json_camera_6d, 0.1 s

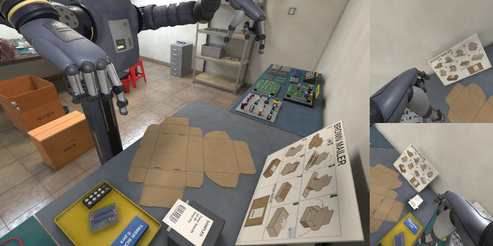R -159 -37 322, -5 81 58, 95 22 -23, 62, tips 15 -6 124, 15 98 125, 6 44 75, -10 40 67, -21 39 59. L 177 -229 527, -5 81 58, -92 -26 28, 63, tips 15 6 124, 15 -100 125, 6 -44 75, -10 -40 67, -21 -39 59. Base. Camera 557, 5 -81 -58
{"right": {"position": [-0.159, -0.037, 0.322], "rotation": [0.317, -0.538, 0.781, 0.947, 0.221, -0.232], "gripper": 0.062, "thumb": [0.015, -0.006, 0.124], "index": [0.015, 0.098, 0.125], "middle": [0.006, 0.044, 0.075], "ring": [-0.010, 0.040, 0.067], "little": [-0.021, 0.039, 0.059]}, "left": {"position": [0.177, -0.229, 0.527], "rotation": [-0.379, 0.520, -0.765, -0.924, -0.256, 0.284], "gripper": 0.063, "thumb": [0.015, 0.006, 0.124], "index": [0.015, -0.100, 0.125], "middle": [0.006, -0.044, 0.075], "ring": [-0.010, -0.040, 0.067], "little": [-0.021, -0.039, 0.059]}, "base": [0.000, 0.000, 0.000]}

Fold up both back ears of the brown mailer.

{"right": {"position": [-0.145, -0.024, 0.340], "rotation": [0.207, -0.566, 0.798, 0.978, 0.153, -0.144], "gripper": 0.044, "thumb": [0.015, 0.007, 0.120], "index": [0.015, 0.084, 0.115], "middle": [0.006, 0.044, 0.074], "ring": [-0.010, 0.040, 0.066], "little": [-0.021, 0.039, 0.060]}, "left": {"position": [0.167, -0.211, 0.561], "rotation": [-0.486, 0.478, -0.732, -0.873, -0.303, 0.382], "gripper": 0.046, "thumb": [0.015, -0.006, 0.121], "index": [0.015, -0.086, 0.119], "middle": [0.006, -0.044, 0.074], "ring": [-0.010, -0.040, 0.066], "little": [-0.021, -0.039, 0.060]}, "base": [0.000, 0.000, 0.000]}
